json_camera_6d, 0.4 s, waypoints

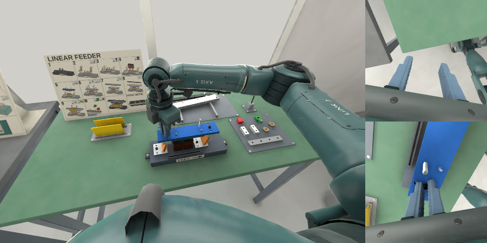R -59 35 479, 0 71 71, 67 52 -52, 9. L -463 91 280, -1 70 72, 97 18 -17, 45. Base. Head -11 45. Camera 495, 0 -71 -71
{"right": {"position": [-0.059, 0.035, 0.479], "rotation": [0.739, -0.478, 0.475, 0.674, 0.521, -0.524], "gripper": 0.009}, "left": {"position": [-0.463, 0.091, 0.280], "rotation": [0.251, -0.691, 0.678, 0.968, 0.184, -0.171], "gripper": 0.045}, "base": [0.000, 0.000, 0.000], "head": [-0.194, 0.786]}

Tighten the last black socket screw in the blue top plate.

{"right": {"position": [-0.059, 0.035, 0.478], "rotation": [0.969, -0.178, 0.170, 0.246, 0.682, -0.689], "gripper": 0.019}, "left": {"position": [-0.463, 0.091, 0.280], "rotation": [0.251, -0.691, 0.678, 0.968, 0.184, -0.171], "gripper": 0.045}, "base": [0.000, 0.000, 0.000], "head": [-0.194, 0.786]}
